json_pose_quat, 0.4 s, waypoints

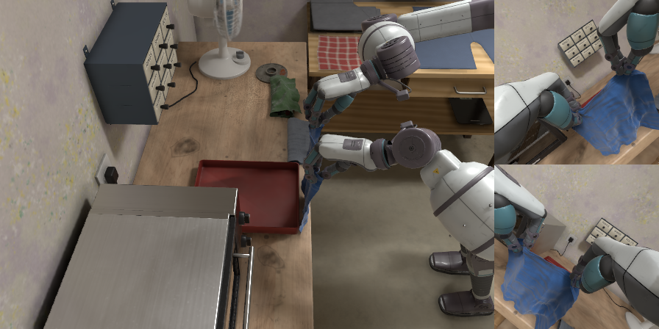R 720 132 1074, 40 8 -91, 89 19 41, 0, tips 21 51 153, 30 63 155, 5 59 154. L 718 296 1053, 39 -8 -92, -90 19 -40, 0, tips 20 -47 154, 31 -62 155, 6 -60 155. Base. Camera 791 1004 1855, 9 -67 -74, -100 -9 -4
{"right": {"position": [0.720, 0.132, 1.074], "rotation": [0.132, 0.615, 0.761, 0.160], "gripper": 0.000, "thumb": [0.021, 0.051, 0.153], "index": [0.030, 0.063, 0.155], "middle": [0.005, 0.059, 0.154]}, "left": {"position": [0.718, 0.296, 1.053], "rotation": [0.129, -0.618, 0.759, -0.157], "gripper": 0.000, "thumb": [0.020, -0.047, 0.154], "index": [0.031, -0.062, 0.155], "middle": [0.006, -0.060, 0.155]}, "base": [0.000, 0.000, 0.000]}

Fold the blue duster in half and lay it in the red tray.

{"right": {"thumb": [0.024, 0.073, 0.145], "index": [0.029, 0.049, 0.149], "middle": [0.006, 0.053, 0.150]}, "left": {"position": [0.718, 0.296, 1.054], "thumb": [0.024, -0.072, 0.145], "index": [0.029, -0.046, 0.148], "middle": [0.007, -0.053, 0.151]}}
